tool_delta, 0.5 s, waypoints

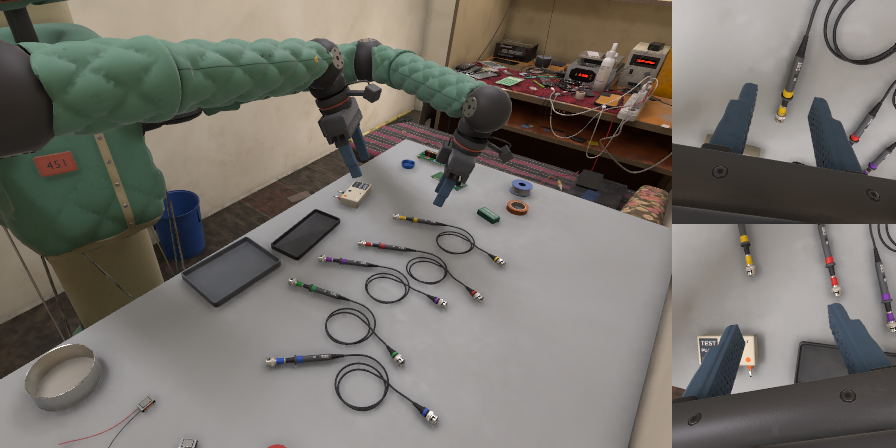R 56 401 756, 40 91 -11, -26 0 -97, 70. L 240 484 766, -25 97 6, -27 0 -96, 43. Camera 563, 1 60 80, 100 -2 0

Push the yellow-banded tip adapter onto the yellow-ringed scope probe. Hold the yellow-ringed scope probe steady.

R500500500500500501500 L515484456501511500527
